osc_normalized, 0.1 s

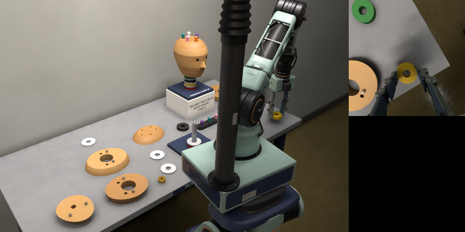R 325 -475 52, 1 0 -100, -17 -99 0, 50. Base. Camera -663 608 851, 76 -42 -50, -49 -87 -1

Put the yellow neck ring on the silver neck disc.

[0.010, 0.144, 0.061, 0.000, 0.000, 0.000, 0.35, 0.000, 0.000, 0.000]
